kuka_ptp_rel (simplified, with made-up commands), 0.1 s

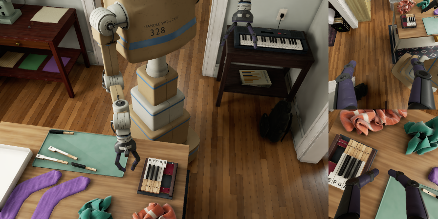R joints 4 3 20 97 8 -76 88, 400 -444 94, 38 -21 -90, -44 -90 2, 20, tips 0 -18 146, 0 19 146. L joints -12 135 22 143 -25 6 -144, 339 233 430, 42 -40 -82, -74 -67 -5, 126, tips 0 75 146, 0 -74 147. Torso joints 538. Base. Camera 946 -661 1149, -52 40 -76, 60 80 0

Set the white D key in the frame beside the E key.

R: PTP_REL {A1 3.06, A2 -2.49, A3 11.34, A4 -0.04, A5 -7.29, A6 -2.07, A7 -8.24}
R: GRIP(20.7)
